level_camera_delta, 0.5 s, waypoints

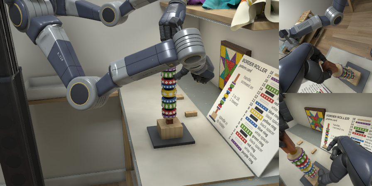R 138 274 855, -33 70 63, 89 0 46, 38, tips 15 10 114, 15 83 115, 6 43 74, -10 40 66, -22 39 59. L 86 194 941, 0 100 0, 43 0 90, 12, tips 15 -28 124, 15 -65 125, 7 -45 62, -10 -43 56, -22 -41 51. Base. Camera 544, -2 35 94, 100 5 0

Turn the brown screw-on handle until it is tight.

R500500500500500500501t500500500i499500500m500500500r500500500l500500500 L500500500500417500513t501509500i500491500m500501506r500501504l500502503 B500500500
